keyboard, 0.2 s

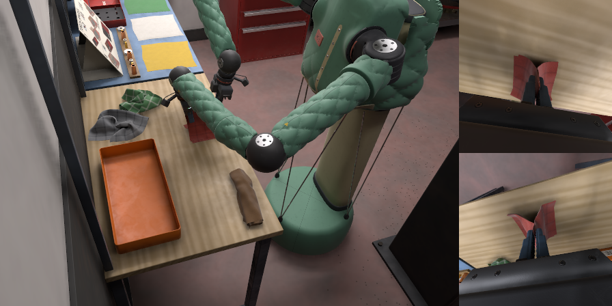R 3 1040 1270, -19 98 -6, 31 0 -95, 5. L -101 1081 1233, 16 99 5, -31 0 95, 5. Base. Camera 2011, 4 72 70, 100 -5 0

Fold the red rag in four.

R> a2 r12 s5 l2 z2 L> a4 r17 s5 j2 x5
